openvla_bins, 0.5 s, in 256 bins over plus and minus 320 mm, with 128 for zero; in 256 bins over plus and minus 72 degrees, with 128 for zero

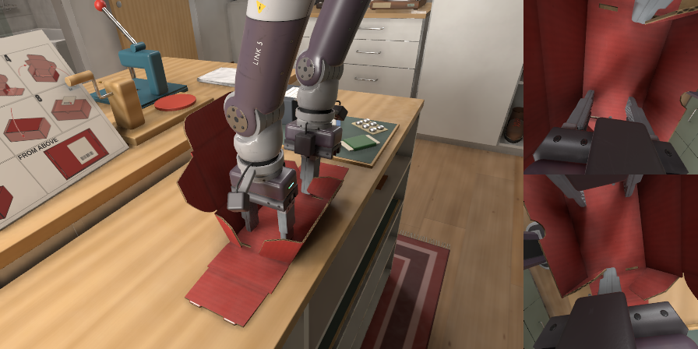R 92 22 670, -2 91 41, -85 -23 47, 0. L 13 92 588, 10 81 58, 85 23 -47, 59. Base. Camera 407, -7 -84 -53

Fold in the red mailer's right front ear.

130 125 132 129 133 130 0 128 128 128 128 128 128 164 128 128 128
